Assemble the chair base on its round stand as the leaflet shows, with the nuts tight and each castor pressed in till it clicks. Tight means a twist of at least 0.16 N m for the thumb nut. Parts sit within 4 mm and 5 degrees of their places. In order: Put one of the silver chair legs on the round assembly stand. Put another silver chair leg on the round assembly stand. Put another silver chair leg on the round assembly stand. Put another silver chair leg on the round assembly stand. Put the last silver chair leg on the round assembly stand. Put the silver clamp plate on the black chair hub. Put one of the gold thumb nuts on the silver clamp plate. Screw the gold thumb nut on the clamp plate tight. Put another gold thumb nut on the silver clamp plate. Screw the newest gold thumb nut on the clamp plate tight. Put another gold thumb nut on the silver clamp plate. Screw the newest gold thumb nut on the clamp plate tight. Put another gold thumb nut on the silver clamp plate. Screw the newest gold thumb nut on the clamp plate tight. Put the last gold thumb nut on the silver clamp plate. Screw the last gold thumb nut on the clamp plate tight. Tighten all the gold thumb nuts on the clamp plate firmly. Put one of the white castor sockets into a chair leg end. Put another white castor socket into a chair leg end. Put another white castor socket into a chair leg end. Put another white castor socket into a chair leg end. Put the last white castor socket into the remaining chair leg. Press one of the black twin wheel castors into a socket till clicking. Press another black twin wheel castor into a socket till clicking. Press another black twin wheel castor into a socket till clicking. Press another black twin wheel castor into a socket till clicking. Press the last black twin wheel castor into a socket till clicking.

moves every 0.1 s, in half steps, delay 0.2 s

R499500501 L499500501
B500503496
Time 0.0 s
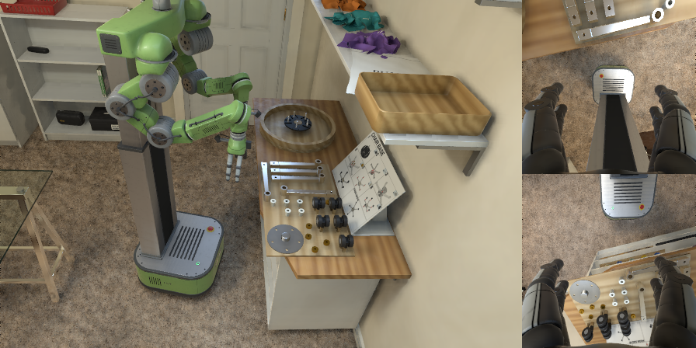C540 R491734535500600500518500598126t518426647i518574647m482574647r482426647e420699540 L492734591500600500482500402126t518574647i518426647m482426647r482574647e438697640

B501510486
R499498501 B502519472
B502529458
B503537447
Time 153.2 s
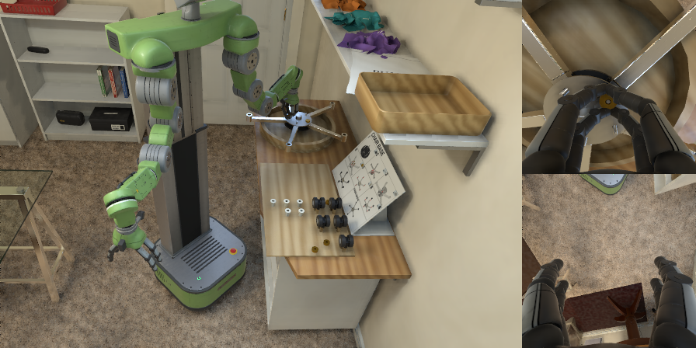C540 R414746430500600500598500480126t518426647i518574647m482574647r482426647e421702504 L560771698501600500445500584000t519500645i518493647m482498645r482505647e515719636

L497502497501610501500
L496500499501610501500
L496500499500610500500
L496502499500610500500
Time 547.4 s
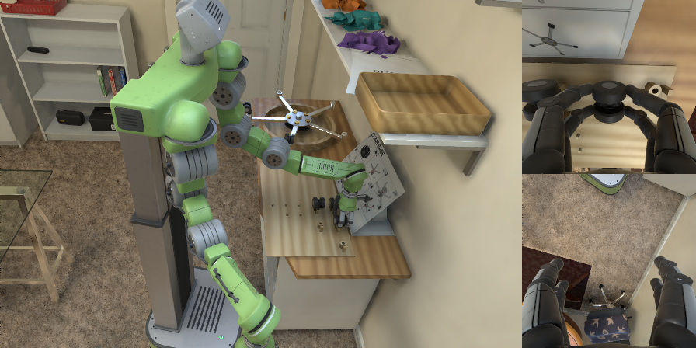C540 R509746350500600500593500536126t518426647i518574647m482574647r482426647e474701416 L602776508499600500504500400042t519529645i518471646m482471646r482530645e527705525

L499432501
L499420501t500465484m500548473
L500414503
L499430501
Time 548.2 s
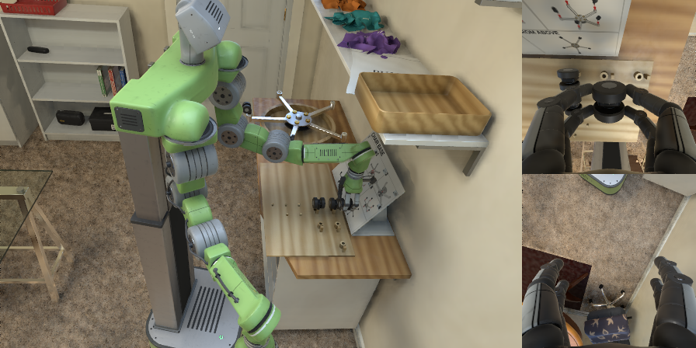C540 R509746350500600500593500536126t518426647i518574647m482574647r482426647e474701416 L602750509500600500504500400042t519529645i518471645m482471646r482530645e527697525

hold
hold
B499504500
B498511500
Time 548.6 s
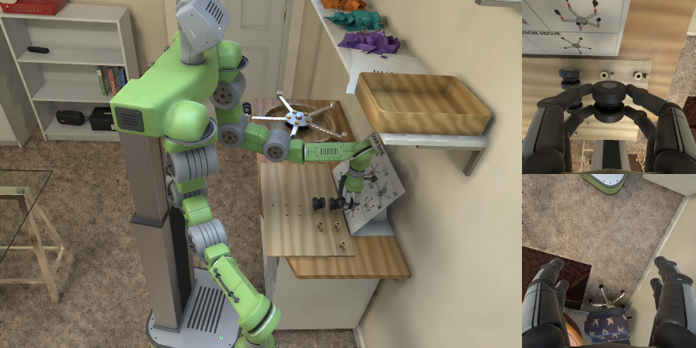C540 R509746350500600500593500536126t518426647i518574647m482574647r482426647e474701416 L602750509499600500504500400042t519529645i518471645m482471646r482530645e528697525

B496520500
L499498510 B494528500
B493535500
B492542500
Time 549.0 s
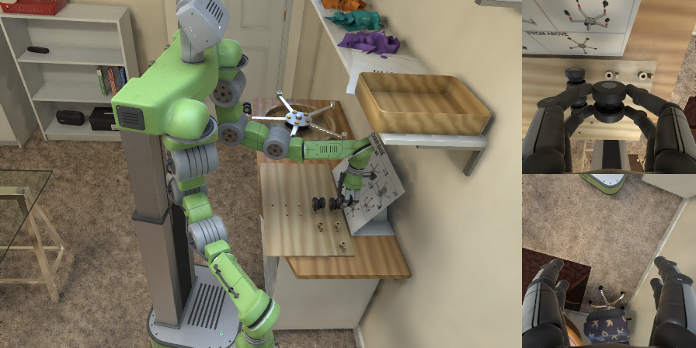C540 R509747359500600500593500536126t518426647i518574647m482574647r482426647e474701424 L602750518499600500504500400042t519529645i518471645m482471646r482530645e527697533

B490548500
B489554500
B488558500
B487562500
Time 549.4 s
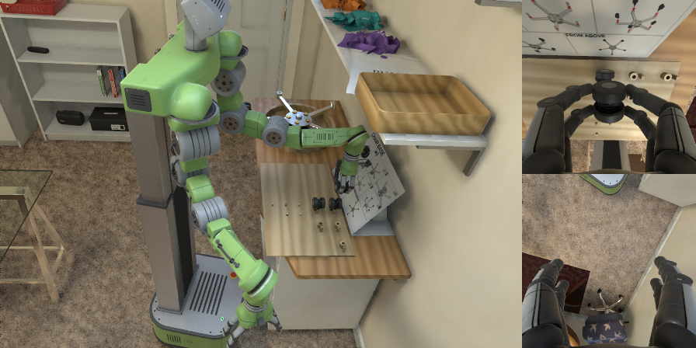C540 R509746379500600500593500536126t518426647i518574647m482574647r482426647e473701445 L602750537499600500504500400042t519529645i518471645m482471646r482530645e527697554

B487565500
B487567500
B486568500
B486568500
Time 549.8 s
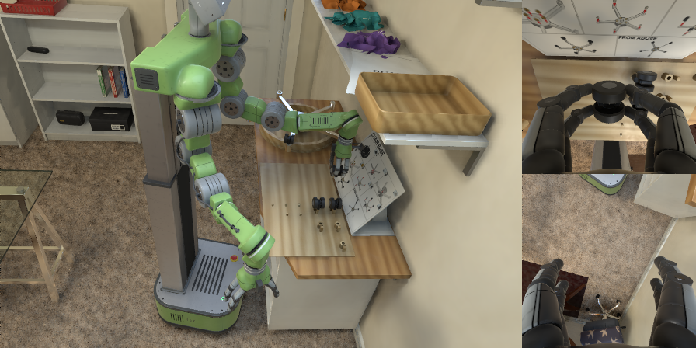C540 R508746407500600500593500536126t518426647i518574647m482574647r482426647e473701474 L601750566499600500504500400042t519529645i518471645m482471646r482530645e526697583

B486567500
B487565500
B487562500
B488558500
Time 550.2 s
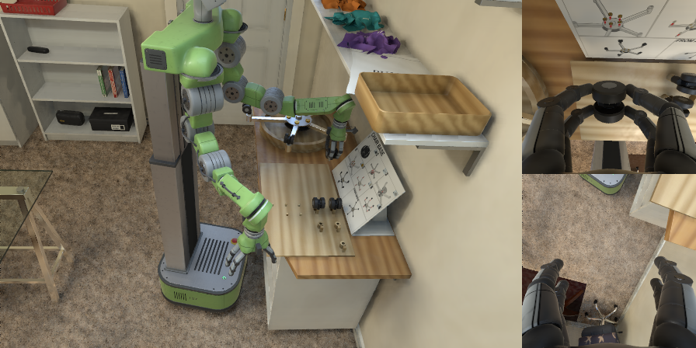C540 R507746438500600500593500536126t518426647i518574647m482574647r482426647e472701504 L600750597499600500504500400042t519529645i518471645m482471646r482530645e526697613

B489553500
B491547500
B492541500
B493535500
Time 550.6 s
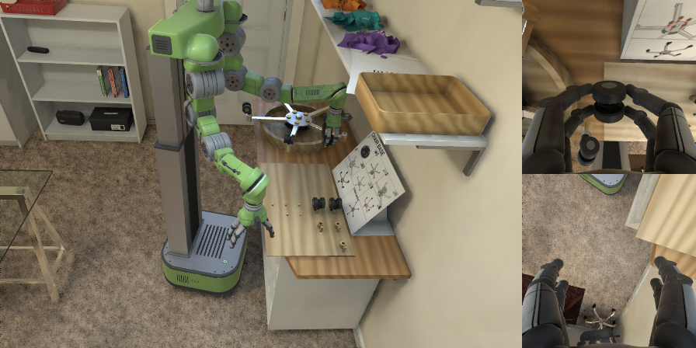C540 R507746462500600500593500536126t518426647i518574647m482574647r482426647e472701528 L600750621499600500504500400042t519529645i518471645m482471646r482530645e525697637

B494527500
B496519500
B498510500
hold
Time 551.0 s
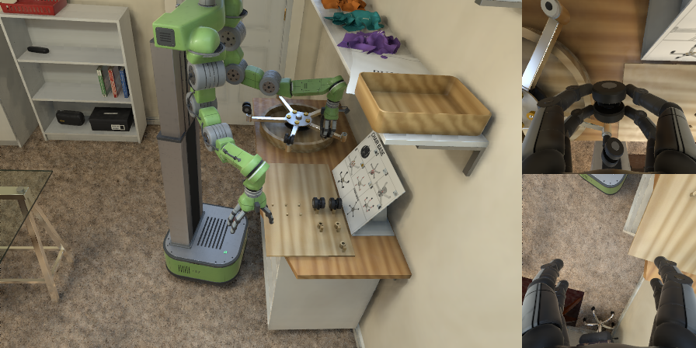C540 R507746476500600500593500536126t518426647i518574647m482574647r482426647e471701540 L600750634499600500504500400042t519529645i518471645m482471646r482530645e525697649

hold
hold
hold
hold
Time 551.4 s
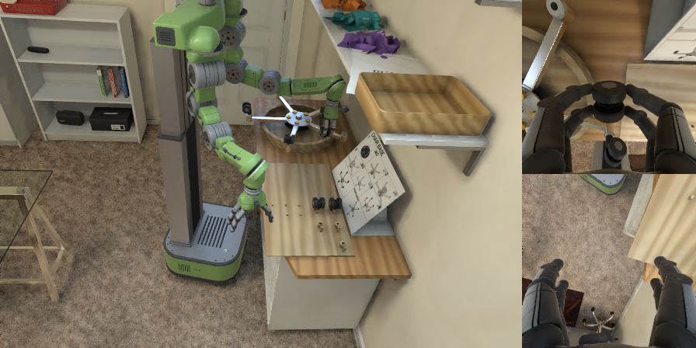C540 R507747474500600500593500536126t518426647i518574647m482574647r482426647e471701541 L600750633499600500504500400042t519529645i518471645m482471646r482530645e525697650

hold
hold
hold
hold
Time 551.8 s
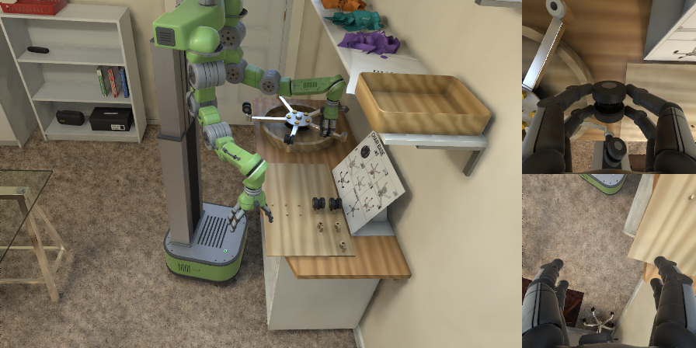C540 R506746475500600500593500536126t518426647i518574647m482574647r482426647e471701541 L600750634499600500504500400042t519529645i518471645m482471646r482530645e525697650

L492496523500484500500
L486492551501466499500
L480492587501444499500
L474496612500426500500
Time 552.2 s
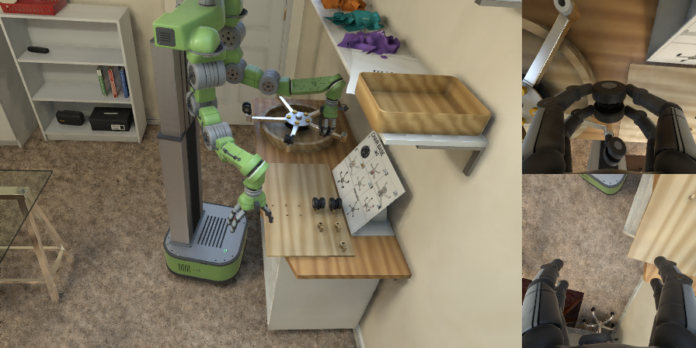C540 R507747475500600500593500536126t518426647i518574647m482574647r482426647e471701541 L599749639500600500516500401042t519529645i518471645m482471646r482530645e523698652

L470498622499418501500
L469496623500414500500
L467496622501412501500
L466496621501410501500
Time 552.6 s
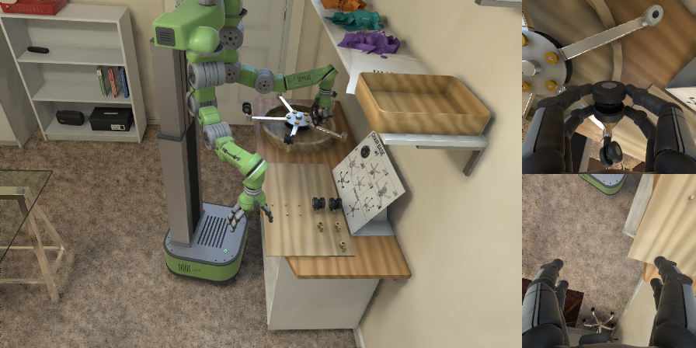C540 R506746475500600500593500536126t518426647i518574647m482574647r482426647e471701541 L593749664501600499569499428042t519529645i518471645m482471646r482529645e517701662

L465496622501408501500
L463496623501406501500
L462496622501408501500
L462496622501408501500
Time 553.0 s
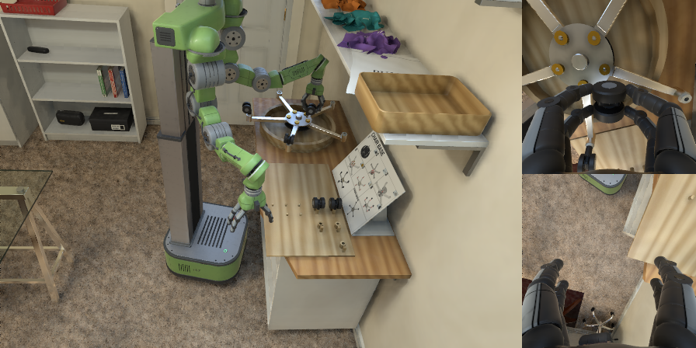C540 R507746475500600500593500536126t518426647i518574647m482574647r482426647e471701541 L585748690500600499599500489042t519529645i518471645m482471646r482530645e513704670

L460496621501408501500
L458496618501408501500
L458496618503412500500
L456494616503414500500
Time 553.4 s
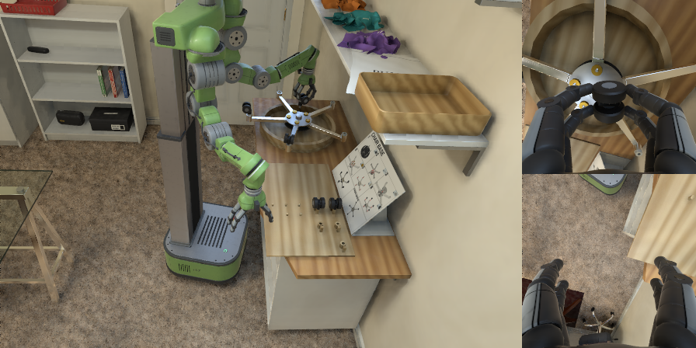C540 R507746475500600500593500536126t518426647i518574647m482574647r482426647e471701541 L577748716500600499583501556042t519529645i518471645m482471646r482529645e512705680

L453494617501414501500
L452496615500416500500
L449496615501420499500
L446494612503424500500
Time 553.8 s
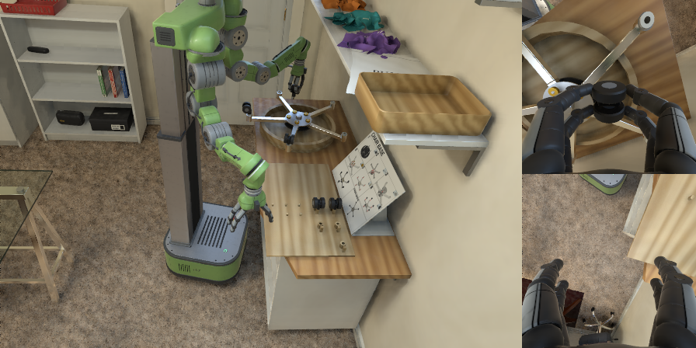C540 R507746475500600500593500536126t518426647i518574647m482574647r482426647e471701541 L565747745500600499525501597042t519529645i518471645m482471646r482529645e512704692

L446496607501428501500
L452502595501436501500
L465514570503454500500
L479522541503470500500
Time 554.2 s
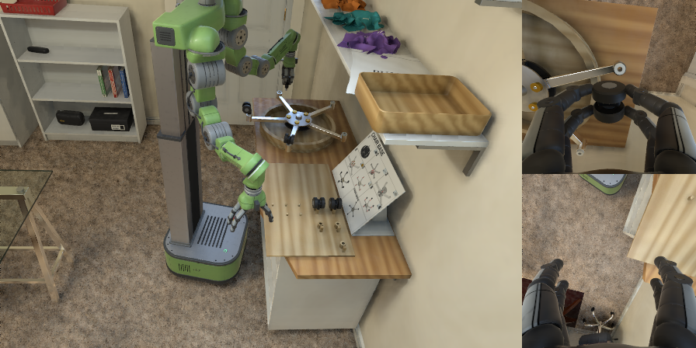C540 R506746475500600500593500536126t518426647i518574647m482574647r482426647e471701541 L555748768499600499474501597042t519529645i518471645m482471646r482530645e511701706

L489516517503486500500
hold
L499498499
hold
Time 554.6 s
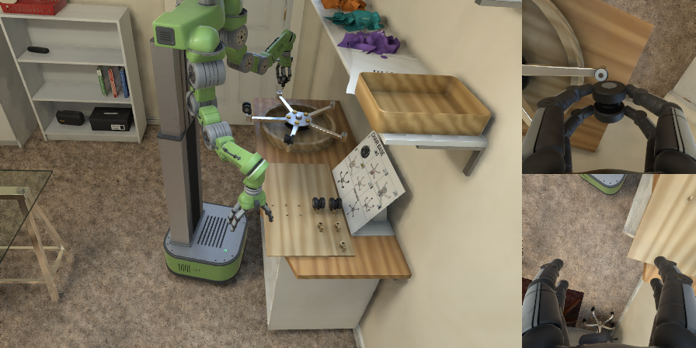C540 R507746475500600500593500536126t518426647i518574647m482574647r482426647e471701541 L553751771499600500464500593042t519529645i518471645m482471646r482529645e510702709

hold
hold
hold
hold
L499496496
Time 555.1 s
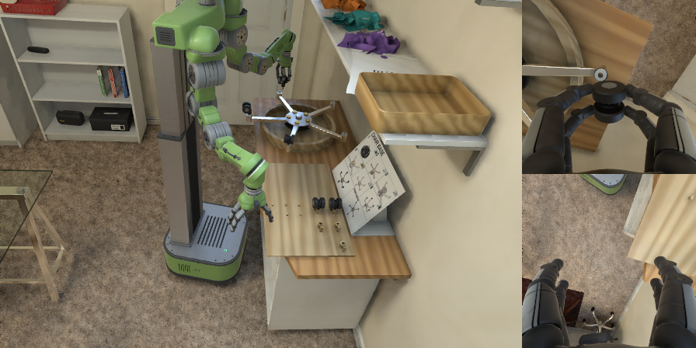C540 R507746475500600500593500536126t518426647i518574647m482574647r482426647e471701541 L553751772500600500465500594042t519529645i518471645m482471646r482529645e510702709

hold
hold
hold
L487500493
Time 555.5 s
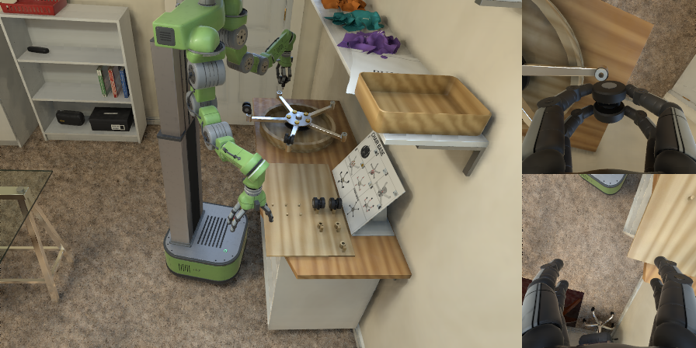C540 R507746475500600500593500536126t518426647i518574647m482574647r482426647e471701541 L553751771500600500465500594042t519529645i518471645m482471646r482529645e510702709

L477504489
L474508489499500499500
L477508489
L486504492
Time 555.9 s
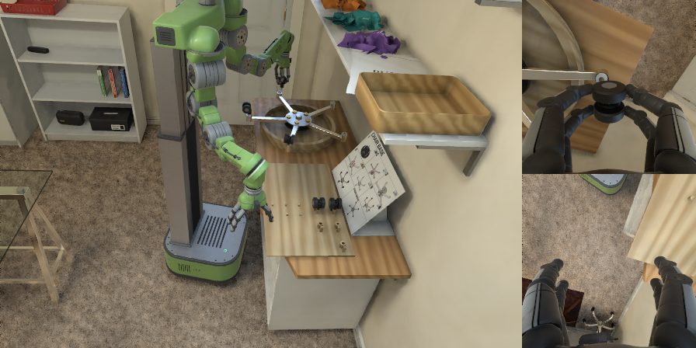C540 R507746475500600500593500536126t518426647i518574647m482574647r482426647e471701541 L550752770500600500465500594042t519529645i518471645m482471646r482529645e508704707

hold
Lt500466485
hold
hold
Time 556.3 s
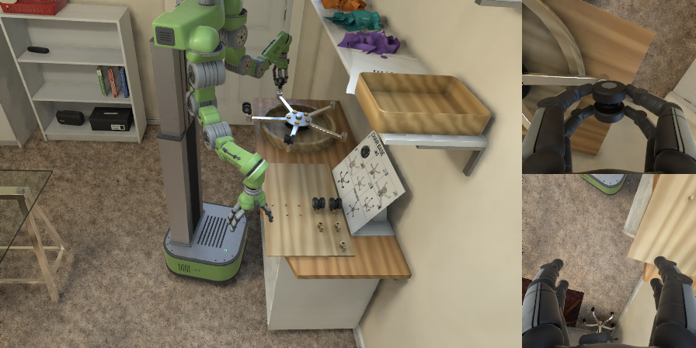C540 R507746475500600500593500536126t518426647i518574647m482574647r482426647e472701541 L548753769500600499465501594042t519529645i518471645m482471646r482530645e507705706

hold
L497502500
L497506500
L497508500
L499508499
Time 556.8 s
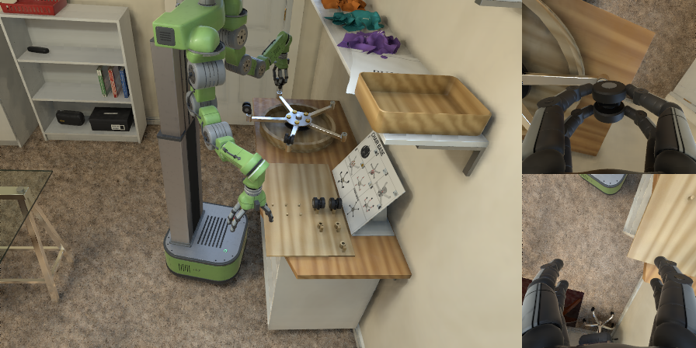C540 R507746475500600500593500536126t518426647i518574647m482574647r482426647e471701541 L548754769500600499465501594042t519529645i518471645m482471646r482530645e507706706

L499506499
hold
hold
hold
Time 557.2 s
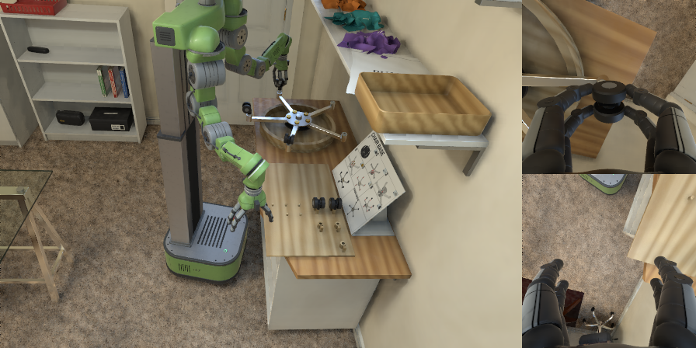C540 R507746475500600500593500536126t518426647i518574647m482574647r482426647e471701541 L548756769500600499465501594042t519529645i518471645m482471646r482530645e507706706

L497510497
L499522499
L499524499
L499520499
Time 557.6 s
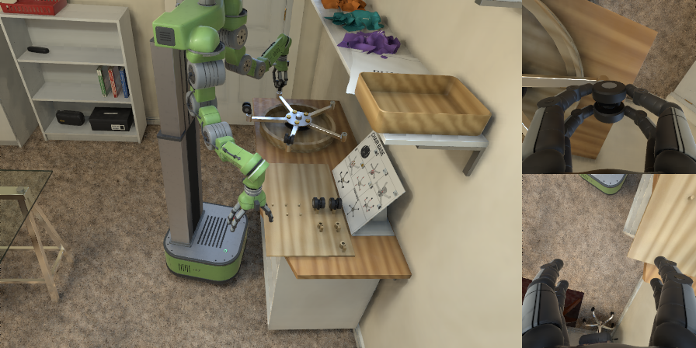C540 R507746475500600500593500536126t518426647i518574647m482574647r482426647e471701541 L548759769500600500465500594042t519529645i518471645m482471645r482530645e507707705

L497526497
L497532497t499465484i500550472m500549472r500450472
L497534497t499463483
L497532497499500501500t500463482m500550471r500449471
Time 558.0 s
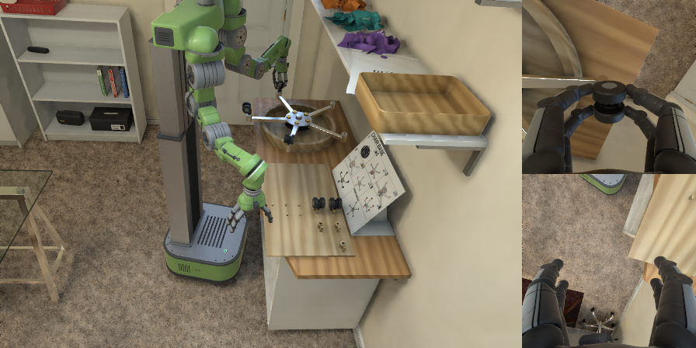C540 R506747474500600500593500536126t518426647i518574647m482574647r482426647e472701541 L548759769501600500465500594042t519529645i518471645m482472645r482530645e507707706

Lt500462482i500551471r500448471
hold
Lt500470488i500541481m500541481r500458481
L497524497t500489497i500516496m500516496r500484496
L497516497t500501500i500500501m500500501r500500501
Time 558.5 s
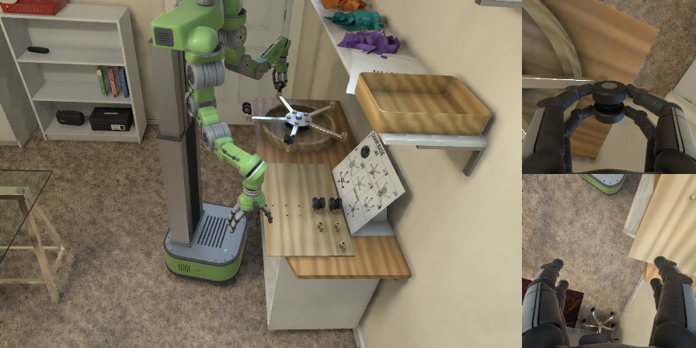C540 R506747474500600500593500536126t518426647i518574647m482574647r482426647e471701541 L548759769502600501465500594042t519529645i518471645m482472645r482530645e506707706

L497506497t500501500i500499500m500499500r500501500
L497498497t500501500i500499500m500499500r500501500
L497496497t500501500i500499500m500499500r500501500
L497494497t500505500i500494500m500494500r500505500
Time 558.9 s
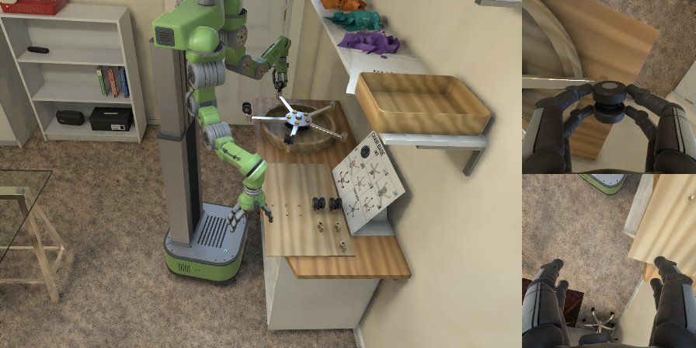C540 R507746475500600500593500536126t518426647i518574647m482574647r482426647e472701541 L548759769501600500465500594047t519532645i518469645m482469646r482533646e506707705

L497492497t500508501i500492501m500491501r500507501
L497490497i500493501m500493501
L499474499t500503501r500503501
L499452501i500499500
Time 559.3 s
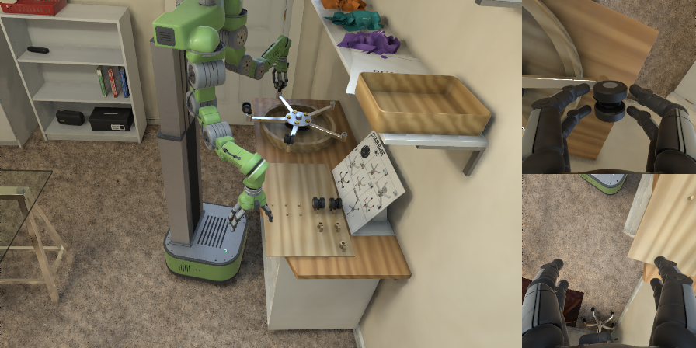C540 R506746475500600500593500536126t518426647i518574647m482574647r482426647e471701541 L548757769500600500465500594062t519540646i518461646m482462647r482539647e506707705

L499428501
L496414499
L497420497
L499438499
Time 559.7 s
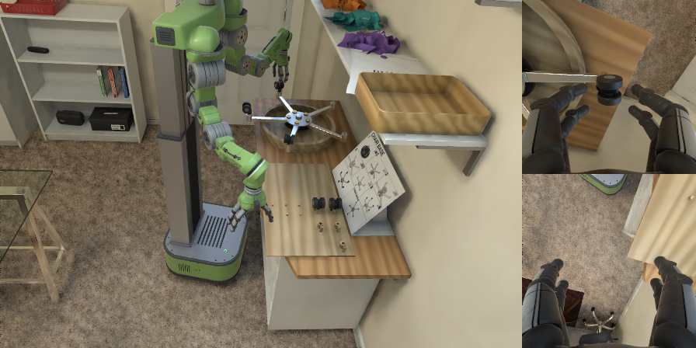C540 R507746475500600500593500536126t518426647i518574647m482574647r482426647e471701541 L548744769501600500465500594062t519539647i518461646m482461647r482539647e507702706

L499466499
L497488500
hold
hold
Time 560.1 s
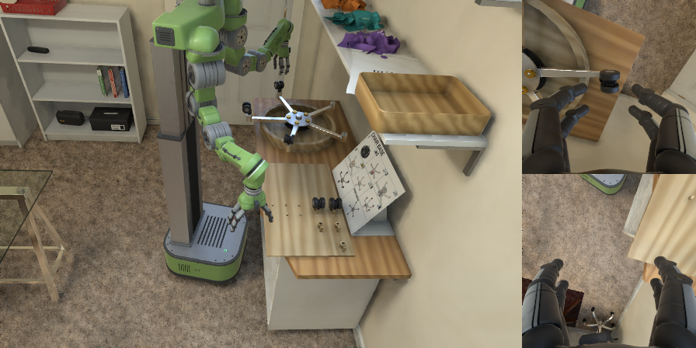C540 R507746475500600500593500536126t518426647i518574647m482574647r482426647e472701541 L548735769501600500465500594062t519539647i518461646m482461647r482539647e508697708

hold
hold
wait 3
B500500497
B498500488
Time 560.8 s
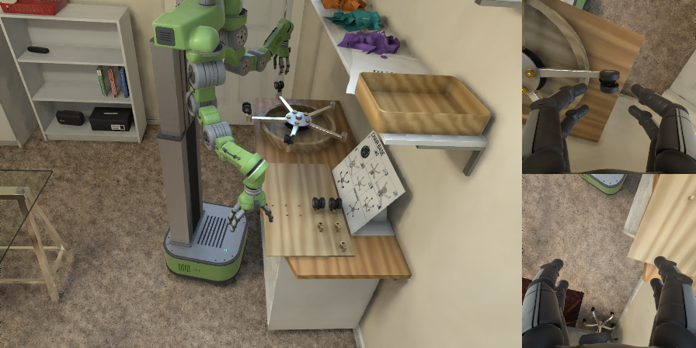C540 R507746475500600500593500536126t518426647i518574647m482574647r482426647e471701541 L548735769500600500465500594062t519539647i518461646m482461647r482539647e508697708

B496501474
L496498499 B494502461
B493502450
L496498499 B492502441
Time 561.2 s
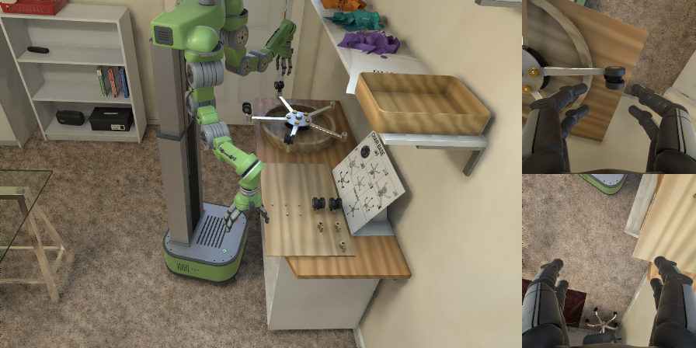C540 R495746472499600500596501529126t518426647i518574647m482574647r482426647e465701540 L558735762500600500472501596062t519539647i518461646m482461647r482539647e513697704

B490502433
B489502428
B489503426
B490503426
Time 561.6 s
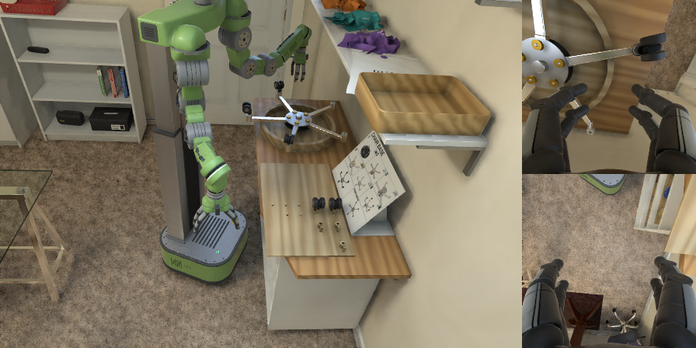C540 R467746468500600500599500512126t518426647i518574647m482574647r482426647e446701540 L577736743500600500488501599062t519539647i518461646m482461647r482539647e525697691

B490503429
B491502435
B492502443
B493502453
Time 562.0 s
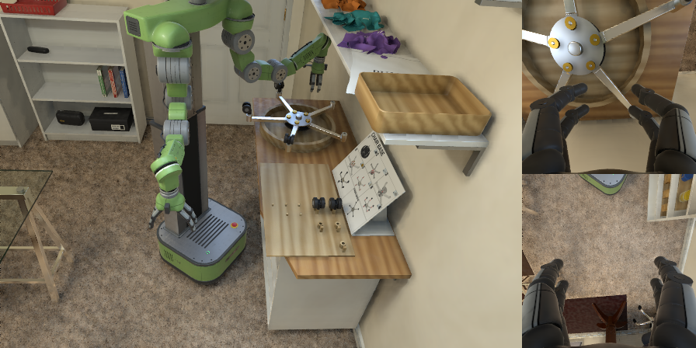C540 R430746470500600500600500490126t518426647i518574647m482574647r482426647e426701545 L598735714500600500510500599062t519539647i518461646m482461647r482539647e536697675

B495501465
B497500477
B499500490
B499502492
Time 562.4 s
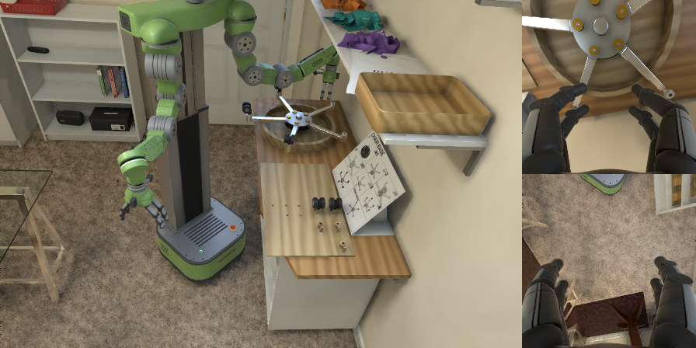C540 R409746475500600500597500478126t518426647i518574647m482574647r482426647e416701549 L607735695500600500523500597062t519539647i518461646m482461647r482539647e540697666

B499503482
B499505467
B499507455
B499509445
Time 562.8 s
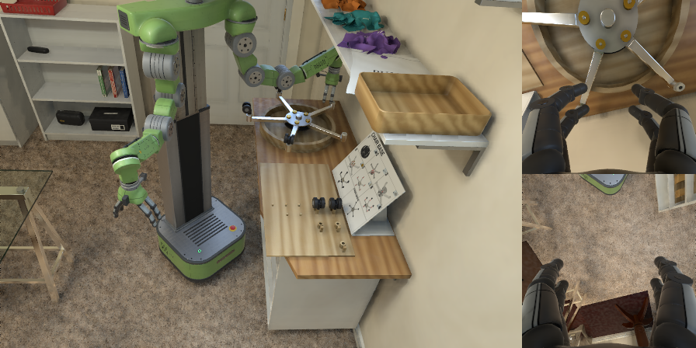C540 R402746477500600500596500473126t518426647i518574647m482574647r482426647e412701551 L611736688500600499528500596062t519539647i518461646m482461647r482539647e543697661

B499509437
B499510430
B498511427
B498512426
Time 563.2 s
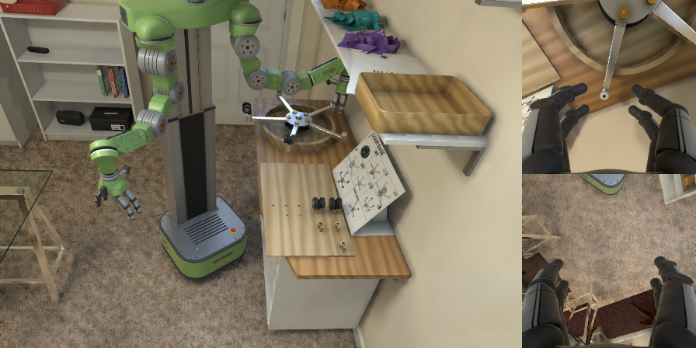C540 R380746489500600500590500457126t518426647i518574647m482574647r482426647e402701561 L622736660500600499544501590062t519539647i518461646m482461647r482539647e551697644

B499511428
B499510433
B499509440
B499508449
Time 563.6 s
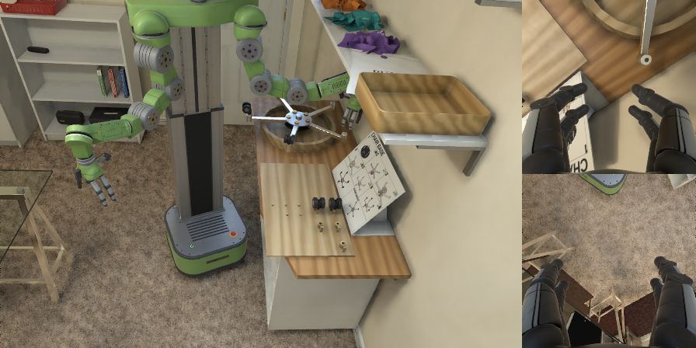C540 R355746509500600500578500438126t518426647i518574647m482574647r482426647e393701574 L629735623500600499563500578062t519539647i518461646m482461647r482539647e556697624

B499506461
B499504474
B499501487
hold
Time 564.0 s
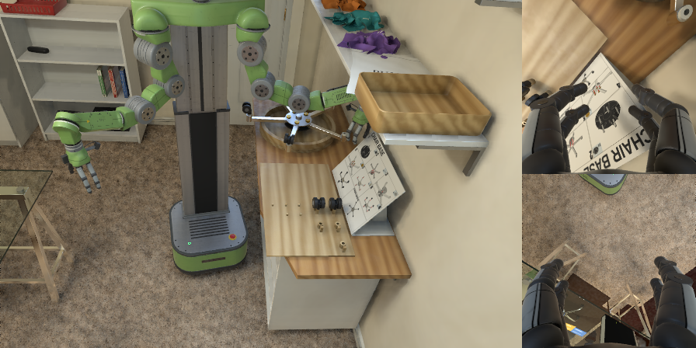C540 R342746524500600500569500427126t518426647i518574647m482574647r482426647e389701582 L629736598500600500573500568062t519539647i518461646m482461647r482539647e557697611

hold
hold
hold
hold
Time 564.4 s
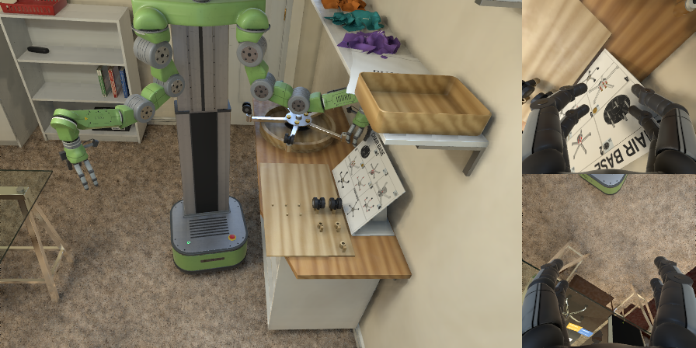C540 R340746526500600500568500426126t518426647i518574647m482574647r482426647e388701583 L628735596500600499574500567062t519539647i518461646m482461647r482539647e557697611

hold
hold
hold
hold
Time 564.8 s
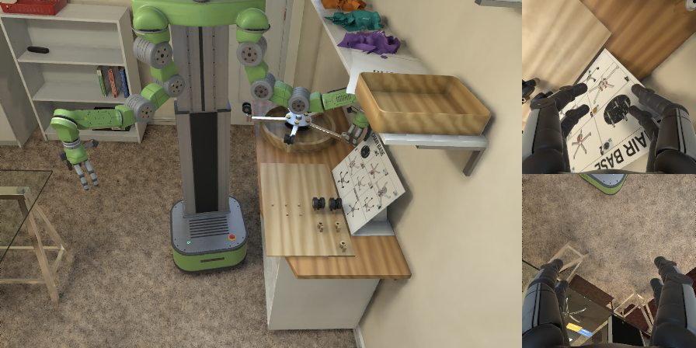C540 R340746526500600500568500426126t518426647i518574647m482574647r482426647e388701583 L628735596500600499574500567062t519539647i518461646m482461647r482539647e556697611

L490504485500518500500
Re500502500 L483512463501540499500e483498483
L471520441501564499500
L464526425500584500500
L458530417500592500500
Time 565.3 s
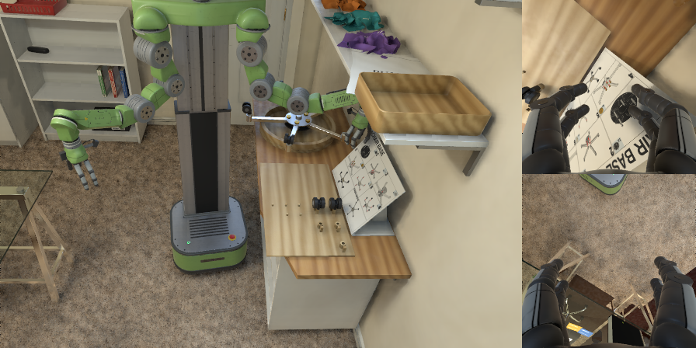C540 R340746526500600500568500426126t518426647i518574647m482574647r482426647e388701583 L626737591500600500586500550062t519539647i518461646m482461647r482539647e553697608

L459528416500592500500
L459530416500592500500
L459530416497594500500
L459530416497594500500
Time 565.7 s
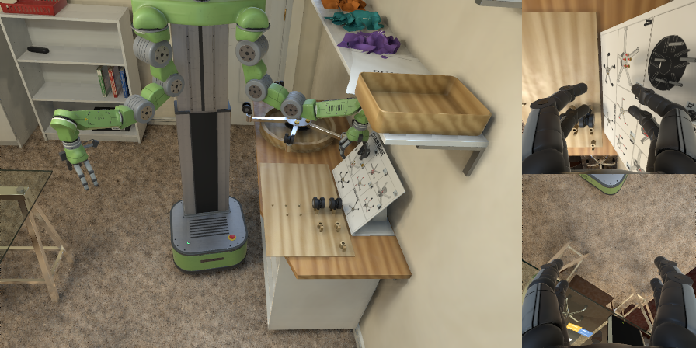C540 R340746526500600500568500426126t518426647i518574647m482574647r482426647e388701583 L618744572500600501599500484062t519539647i518461646m482461647r482539647e548699600

L461528414499592499500
L461528414499590499500
L461530417499590501500
L464536423499584501500
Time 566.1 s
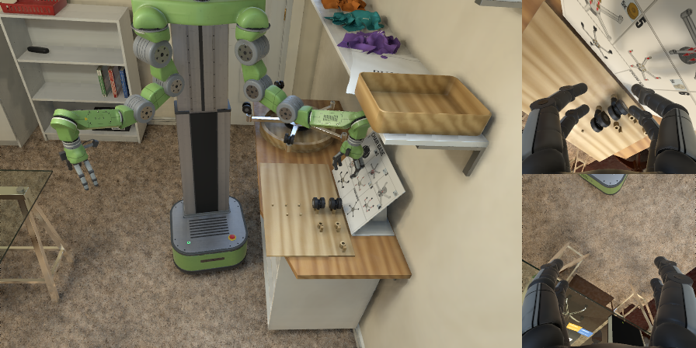C540 R340746526500600500568500426126t518426647i518574647m482574647r482426647e388701583 L609751553500600501564500423062t519539647i518461646m482461647r482539647e544699593

L468542432499574499500
L478544454499550499500
L488542478497526500500
L496526493497512500500
